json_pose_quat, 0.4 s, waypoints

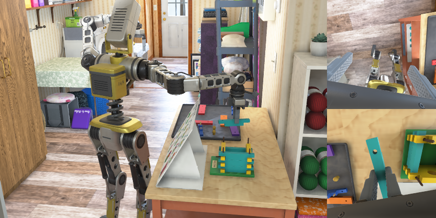R 58 -670 169, 0 0 -100, -82 -58 0, 17. L 381 133 403, 0 0 -100, 0 -100 0, 110. Base. Camera -1462 -1214 797, 80 50 -34, 52 -85 -3
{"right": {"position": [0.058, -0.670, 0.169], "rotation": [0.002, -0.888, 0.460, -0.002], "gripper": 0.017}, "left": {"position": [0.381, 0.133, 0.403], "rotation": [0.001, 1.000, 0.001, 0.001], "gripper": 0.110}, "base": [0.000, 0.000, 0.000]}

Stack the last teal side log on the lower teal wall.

{"right": {"position": [-0.036, -0.718, 0.169], "rotation": [-0.001, -0.829, 0.559, 0.001], "gripper": 0.000}}
